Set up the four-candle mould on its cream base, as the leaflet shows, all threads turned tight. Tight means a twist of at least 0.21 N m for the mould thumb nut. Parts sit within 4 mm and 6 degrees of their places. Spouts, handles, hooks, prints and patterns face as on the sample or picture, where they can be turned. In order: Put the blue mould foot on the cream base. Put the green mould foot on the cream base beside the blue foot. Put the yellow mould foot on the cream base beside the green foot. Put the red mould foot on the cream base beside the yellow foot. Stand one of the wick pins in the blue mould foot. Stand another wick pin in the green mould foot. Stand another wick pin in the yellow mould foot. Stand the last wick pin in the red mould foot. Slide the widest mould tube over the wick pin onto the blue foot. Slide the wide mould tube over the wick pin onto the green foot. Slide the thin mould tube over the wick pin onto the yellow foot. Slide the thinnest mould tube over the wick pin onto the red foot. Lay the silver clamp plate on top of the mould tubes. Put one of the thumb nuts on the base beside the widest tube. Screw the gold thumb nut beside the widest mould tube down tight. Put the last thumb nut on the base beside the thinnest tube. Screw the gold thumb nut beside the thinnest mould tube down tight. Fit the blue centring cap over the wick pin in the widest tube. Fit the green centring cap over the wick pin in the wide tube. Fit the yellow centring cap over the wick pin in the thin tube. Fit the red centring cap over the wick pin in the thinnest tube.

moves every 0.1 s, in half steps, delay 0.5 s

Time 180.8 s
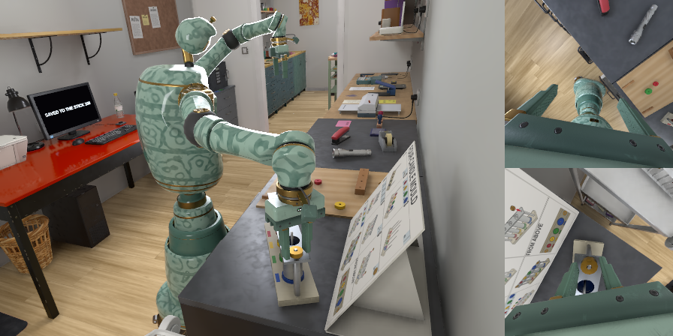C523 R516608392500600500419500441038e466552445 L527551631500600499525499403110e474509678

R497498500501392501500
R500498500501390501500
R501500501503390500500
R500500500503392500500
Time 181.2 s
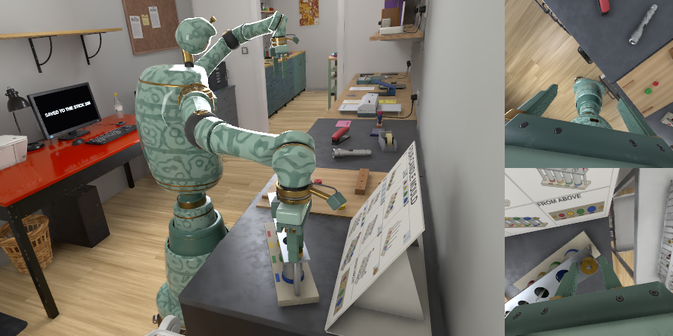C523 R516609392500600500487500401038e466553445 L527551631500600499525499403110e474509678

R499500499500392500500
R497500500500392500500e496508501
R499498501501392501500
R501498501503392500500
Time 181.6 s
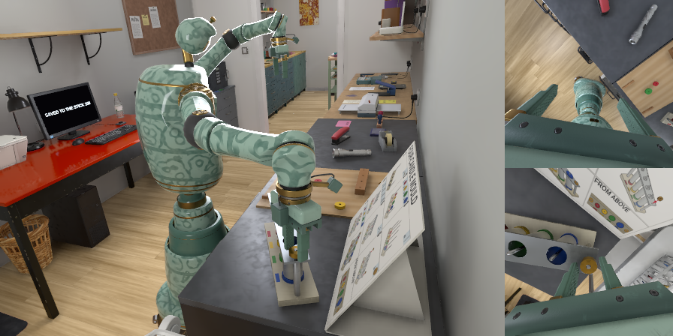C523 R516609392500600500564500424038e466553445 L527551631500600499525499403110e474509678

R500500500503392500500
R499500499501392499500
R499500499500392500500
R499500501500400500500
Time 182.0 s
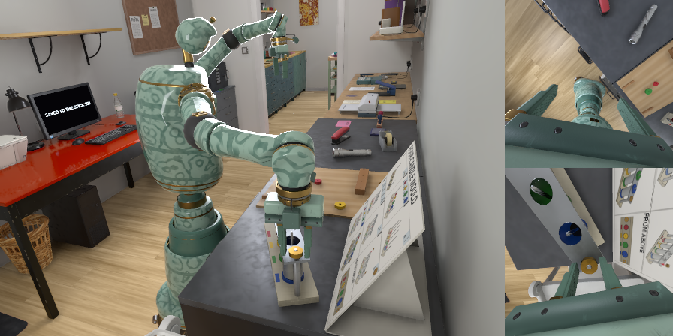C523 R516609392500600500599500485038e466554445 L527551631500600499525499403110e474509678

R500498503500438500500
R500498500500478500500
hold
R500500500501502499462
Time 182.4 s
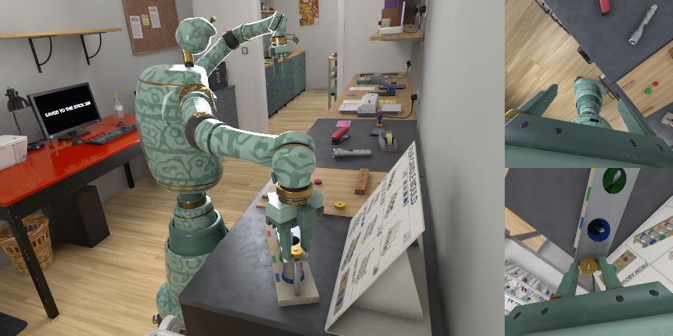C523 R516609392500600500572500570038e466554445 L527551631500600499525499403110e474509678

hold
R499498501500500500500
hold
hold
